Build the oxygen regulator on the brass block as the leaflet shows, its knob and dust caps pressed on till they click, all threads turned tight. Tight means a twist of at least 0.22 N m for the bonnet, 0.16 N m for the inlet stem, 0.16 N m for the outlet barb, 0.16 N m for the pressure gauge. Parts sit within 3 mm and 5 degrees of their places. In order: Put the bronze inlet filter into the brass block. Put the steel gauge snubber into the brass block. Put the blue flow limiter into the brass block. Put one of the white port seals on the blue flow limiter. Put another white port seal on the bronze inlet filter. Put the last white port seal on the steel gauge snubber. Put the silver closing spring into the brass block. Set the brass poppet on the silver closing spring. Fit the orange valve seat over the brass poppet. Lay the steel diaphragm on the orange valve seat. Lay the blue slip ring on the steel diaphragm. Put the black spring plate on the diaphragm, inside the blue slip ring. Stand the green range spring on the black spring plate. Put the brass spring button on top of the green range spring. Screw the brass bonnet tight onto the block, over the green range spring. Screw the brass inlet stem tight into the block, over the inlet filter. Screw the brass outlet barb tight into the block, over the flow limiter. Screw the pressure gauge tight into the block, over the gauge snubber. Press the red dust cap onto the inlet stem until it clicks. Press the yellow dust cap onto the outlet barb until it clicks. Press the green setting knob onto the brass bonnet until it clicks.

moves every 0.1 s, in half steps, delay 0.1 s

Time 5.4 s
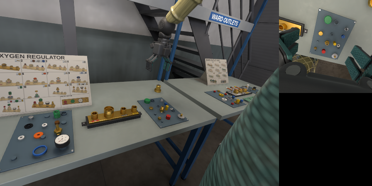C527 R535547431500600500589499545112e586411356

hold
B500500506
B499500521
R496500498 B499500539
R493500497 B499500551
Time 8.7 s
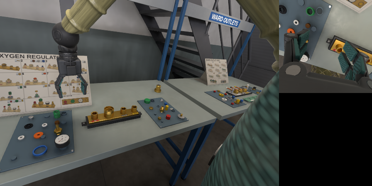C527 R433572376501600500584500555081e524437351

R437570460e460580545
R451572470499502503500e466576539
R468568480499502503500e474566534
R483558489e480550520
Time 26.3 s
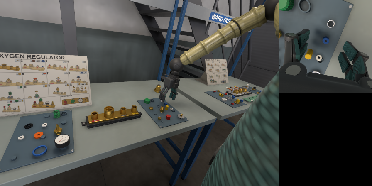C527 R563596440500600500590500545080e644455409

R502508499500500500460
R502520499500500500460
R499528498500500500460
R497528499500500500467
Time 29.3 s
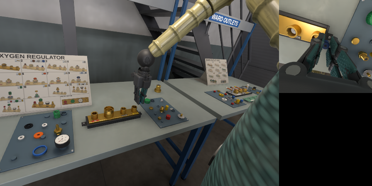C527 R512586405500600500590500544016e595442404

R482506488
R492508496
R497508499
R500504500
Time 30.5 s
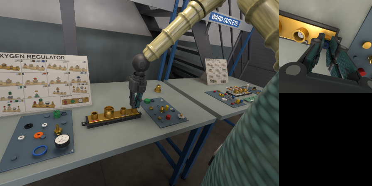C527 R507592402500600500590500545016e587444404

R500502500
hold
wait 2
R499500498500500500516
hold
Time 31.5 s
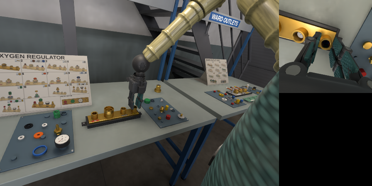C527 R507593402500600500590500545032e587445404

R528478510500490500500e545496506
R553480518500482500500e570498511
R575486527499476498509e589504515
R590488531497470495500e603512518
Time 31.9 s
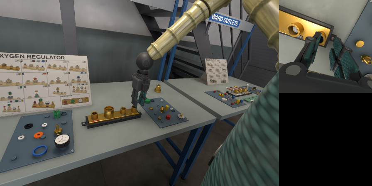C527 R514589404500600500586500551032e596444405

R594488536493468490523e609522519
R596490537488466486500e600528518
R597492539483466482513e588532516
R596492540481466479500e572534515
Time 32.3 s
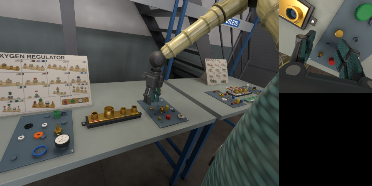C527 R534587411506600495572499570056e618448409

R594494541477468477500e558536515
R593498539475468476500e542534513
R587502538472470475500e526532514
R578504535471472478500e513532516
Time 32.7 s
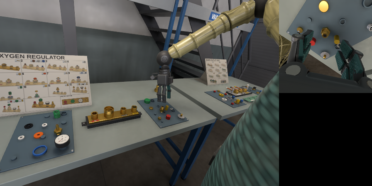C527 R554586420523596482553503585066e633455412

R562510529474478479500e497528517
R548518521478484481500
R529522515485490484500
R511522505490494488500
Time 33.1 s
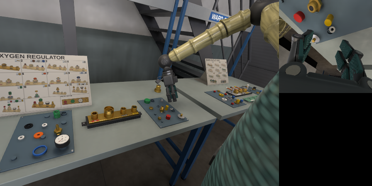C527 R568588426539587469539514591066e634462415

R500518500494498492500
R497510499
R499504498
hold
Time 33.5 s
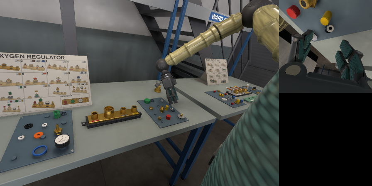C527 R570592427545582465538517591066e629465417

R500500500
hold
hold
R502512496500500500461
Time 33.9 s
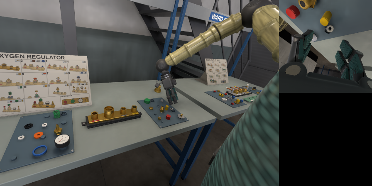C527 R570592427545582466538517591066e629465417

R506524494
R509532492e503518508
R509534492
R507530493
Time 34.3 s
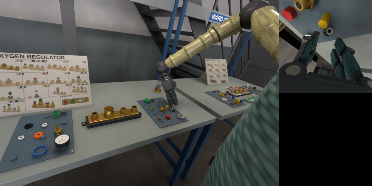C527 R571596426545582466538517591028e628467418

R506522494
R502512496
R501506497501500502486
hold
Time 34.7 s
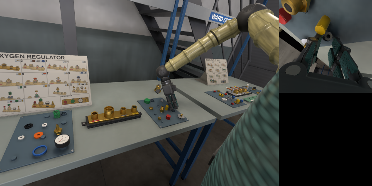C527 R572601425545582466538517591027e628469420

hold
hold
hold
hold
R500484500500500500490
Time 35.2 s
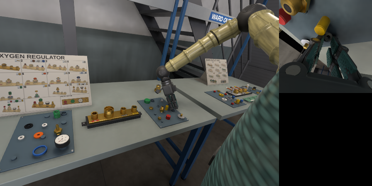C527 R572602425545583466538517591018e628469420

R499466498
R489444495502502499500e514472486
R475434488504504499500e508466483
R445446474511508505500e489464483
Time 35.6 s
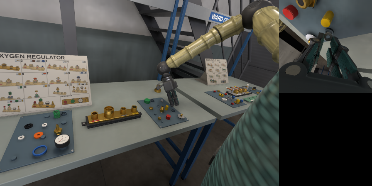C527 R571594424544583466539516591018e630466418

R415468462517512511500e468466488
R402482457521514517500e463468488
R400488454524516522500e470468487
R403492451528516527500e473468484
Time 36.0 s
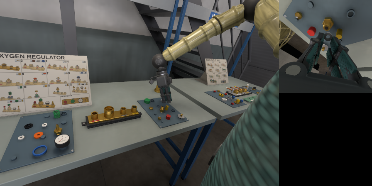C527 R553587417534591475546507589018e625458415

R401496452527516530500e469466482
R400500454525516531500e456466481
R400502454522518529500e444464480
R408502458519516526500e435466478
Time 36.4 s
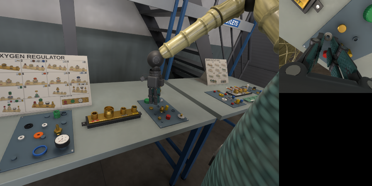C527 R535587408516598489554501584018e616451411

R417504461514514522500e434472479
R429504468509512513500e437482484
R444504477504510507500
R461506485501506504500
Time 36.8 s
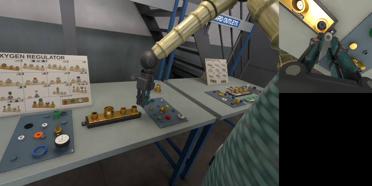C527 R516587400501600500563499578018e601445407

R477508491499504503500
R491510497
R496508498
R499504498
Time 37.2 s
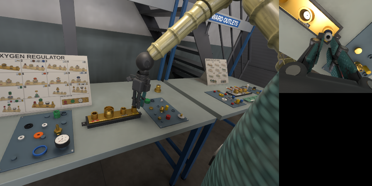C527 R512589399500600500565500576018e595445406

hold
R500500500
hold
hold
hold
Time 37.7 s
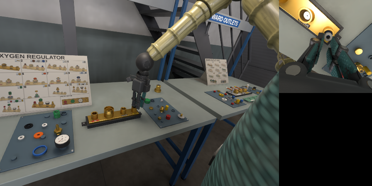C527 R511590399500600500565500576018e594445406

R500506500
R500514500
R500514500
R500510500
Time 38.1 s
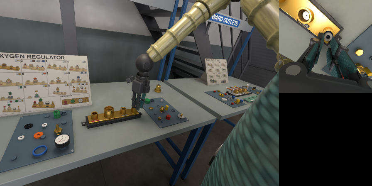C527 R511591399500600500565500576018e593446406

R502506499
hold
R499502498
hold
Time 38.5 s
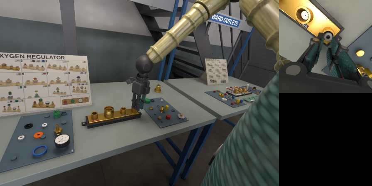C527 R512593399500600500565500576018e592446406

hold
hold
R500498500500500500517
hold
R500500500
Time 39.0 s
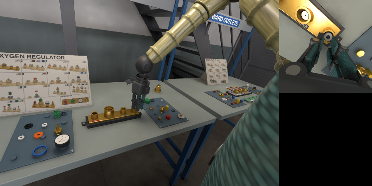C527 R511593399500600500565500576020e592446406

hold
R500498500
R499484498
R495468496e517490496
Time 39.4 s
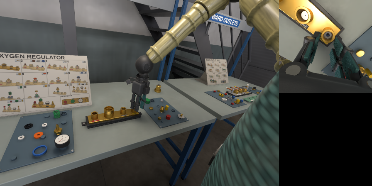C527 R511593399500600500565500576035e592446406

R470464487500506500500e492490491
R439470476500512500500e456490484
R410482466499516498500e422494477
R397490460499518498510e409500474
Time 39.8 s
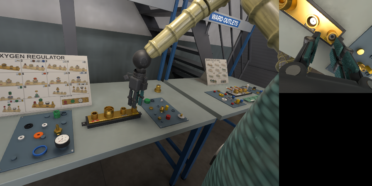C527 R505586396499600500568500573035e590444404

R396496459500518500500e403506473
R396500459501518502520e405510472
R394502460501518502500e407514468
R393504458500520500516e409518467
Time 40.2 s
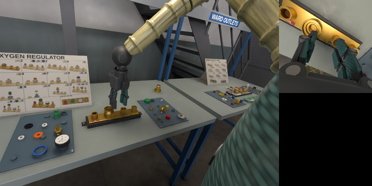C527 R483585388500600500577500563057e569444398

R394504460500520500500e412520465
R396504459499518503509e414522464
R397506460499518503500e417524461
R396508459501520502500e416528460
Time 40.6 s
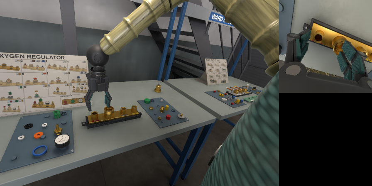C527 R460586379501600500586499552080e549449391

R396510459500520500500
R394510460498518501500
R395512461499518503500e424542454
R398514462501518502500e426546453
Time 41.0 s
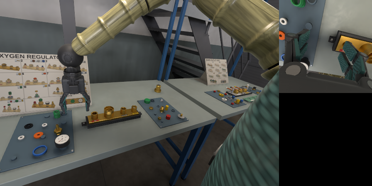C527 R440587371501600500592499540080e531456382

R404514463501518502500e431546454
R413514466501516502500e438544457
R429516473501512502500e450540464
R447518482501510502500e462534472
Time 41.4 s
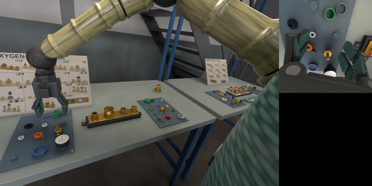C527 R417591362501600500597499526080e516467372

R472522490
R491522497
R498516501
R501510502
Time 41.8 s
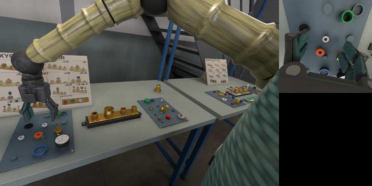C527 R409595359501600500598499522080e510473368

hold
hold
hold
R500500500
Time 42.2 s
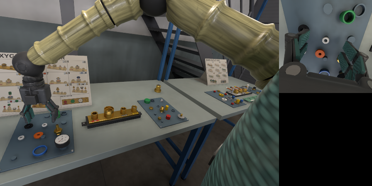C527 R409596360500600500598500522080e510473368

R500502500500500500460
R500510500500500500460
R500518500500500500460
R500524500
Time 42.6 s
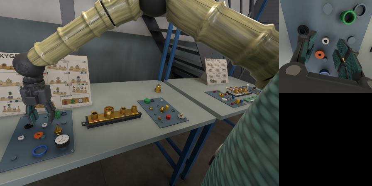C527 R409598360500600500598500522040e509474368

R500524500
R499520498
R499512498
R500508500
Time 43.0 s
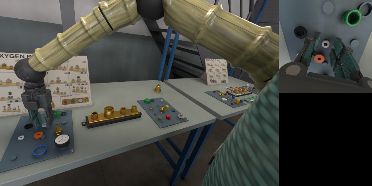C527 R409602360500600500598500522034e508477368

R501504502500500500475
hold
hold
hold
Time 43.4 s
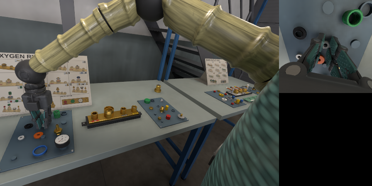C527 R409603360500600500598500522016e508478368

hold
hold
R502482499e508490504
R508466502e514478507
R532452512e532454515
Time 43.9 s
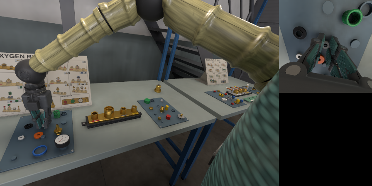C527 R409602360500600500598500522015e508477368

R561452520e548438526
R585456530e565430536
R601466536e571434539
R606474540e577438540
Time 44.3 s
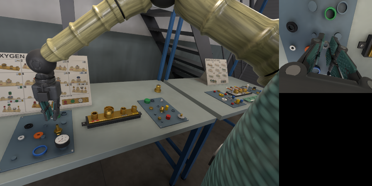C527 R421593364500600500598500522015e518464373

R606480538e576444539
R602488535e571452535
R595492535e565460529
R579496529e554470524
